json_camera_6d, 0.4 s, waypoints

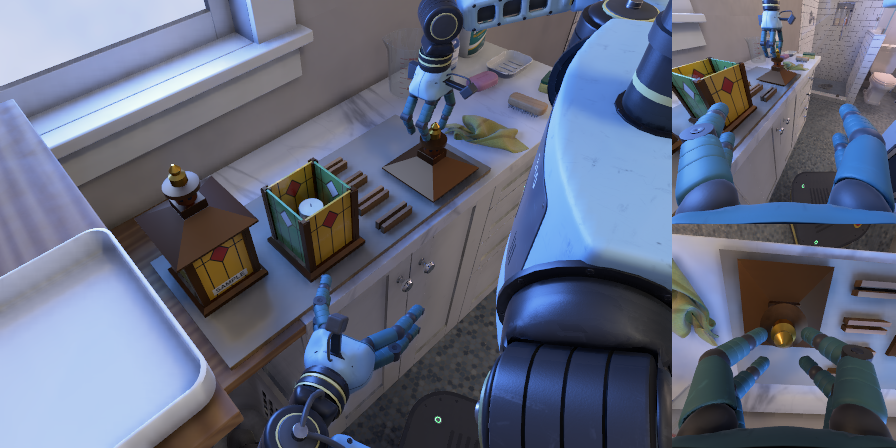R 186 -201 935, 5 67 75, -70 56 -45, 34, tips 18 -25 131, 19 25 131, -19 25 131, -19 -25 131. L 44 115 631, 40 -52 75, 91 27 -31, 112, tips 19 66 131, 19 -66 131, -19 -66 131, -19 66 131. Base. Camera 700, -6 -67 -74
{"right": {"position": [0.186, -0.201, 0.935], "rotation": [0.713, 0.498, -0.493, -0.699, 0.556, -0.449], "gripper": 0.034, "thumb": [0.018, -0.025, 0.131], "index": [0.019, 0.025, 0.131], "middle": [-0.019, 0.025, 0.131], "ring": [-0.019, -0.025, 0.131]}, "left": {"position": [0.044, 0.115, 0.631], "rotation": [0.041, -0.813, -0.581, 0.913, 0.266, -0.308], "gripper": 0.112, "thumb": [0.019, 0.066, 0.131], "index": [0.019, -0.066, 0.131], "middle": [-0.019, -0.066, 0.131], "ring": [-0.019, 0.066, 0.131]}, "base": [0.000, 0.000, 0.000]}

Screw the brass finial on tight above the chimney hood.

{"right": {"position": [0.182, -0.187, 0.923], "rotation": [0.958, -0.242, 0.151, 0.281, 0.703, -0.654], "gripper": 0.034, "thumb": [0.018, -0.025, 0.131], "index": [0.019, 0.025, 0.131], "middle": [-0.019, 0.025, 0.131], "ring": [-0.019, -0.025, 0.131]}, "left": {"position": [0.043, 0.115, 0.631], "rotation": [0.041, -0.813, -0.581, 0.913, 0.266, -0.308], "gripper": 0.112, "thumb": [0.019, 0.066, 0.131], "index": [0.019, -0.066, 0.131], "middle": [-0.019, -0.066, 0.131], "ring": [-0.019, 0.066, 0.131]}, "base": [0.000, 0.000, 0.000]}
